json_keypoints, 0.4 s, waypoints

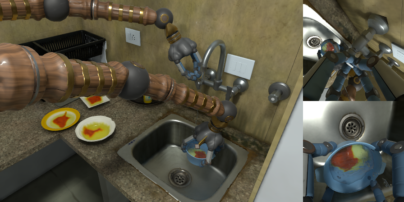R 817 -259 823, 0 29 -96, 71 68 21, 117, tips 0 -67 178, 66 1 179, -1 70 178, -67 0 179. L 920 -138 1137, 23 -51 -83, 97 12 20, 0, tips 0 6 176, 13 7 174, 6 -14 178, -11 -1 175. Camera 124 -585 1589, 62 56 -55, 67 -75 0
{"right": {"points": [816.9, -293.6, 938.0, 769.0, -305.3, 809.1, 865.7, -212.9, 837.1], "thumb": [0.0, -66.6, 178.5], "index": [66.4, 1.2, 178.7], "middle": [-0.7, 69.6, 178.5], "ring": [-67.2, 0.3, 178.6]}, "left": {"points": [891.7, -77.1, 1236.7, 929.6, -136.6, 1139.1, 910.1, -139.1, 1135.1], "thumb": [0.0, 5.8, 176.0], "index": [13.1, 7.0, 174.4], "middle": [5.6, -13.7, 177.7], "ring": [-11.4, -0.7, 175.3]}}

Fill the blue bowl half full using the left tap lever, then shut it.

{"right": {"points": [816.8, -293.8, 939.1, 774.4, -300.0, 811.7, 860.3, -217.9, 836.9], "thumb": [-1.0, -60.2, 178.3], "index": [49.8, 7.3, 176.3], "middle": [-3.0, 46.7, 174.7], "ring": [-45.6, 7.4, 174.6]}, "left": {"points": [890.2, -132.0, 1253.1, 928.2, -159.8, 1142.2, 908.7, -161.0, 1137.6], "thumb": [0.0, -18.3, 157.5], "index": [-18.4, 0.2, 149.8], "middle": [-0.4, 25.7, 145.7], "ring": [22.2, 0.1, 147.3]}}
